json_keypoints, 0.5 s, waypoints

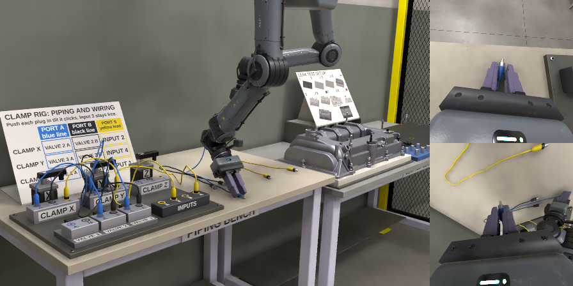R 243 -69 193, 16 18 -97, -77 64 0, 12. L 109 212 19, -62 35 -71, 49 87 0, 20. Base. Camera -473 1657 537, 41 -88 -22, -90 -43 2
{"right": {"points": [224.3, -91.1, 309.2, 255.5, -79.3, 192.8, 230.8, -58.5, 192.8]}, "left": {"points": [183.2, 170.6, 103.6, 119.2, 229.7, 18.7, 99.5, 194.4, 18.6]}, "base": [0.0, 0.0, 0.000]}

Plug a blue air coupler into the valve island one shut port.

{"right": {"points": [224.8, -91.6, 309.4, 251.5, -76.0, 193.0, 235.8, -62.8, 193.0]}, "left": {"points": [183.7, 170.5, 104.0, 114.9, 220.7, 18.8, 105.0, 202.9, 18.8]}, "base": [0.2, 0.5, 0.000]}
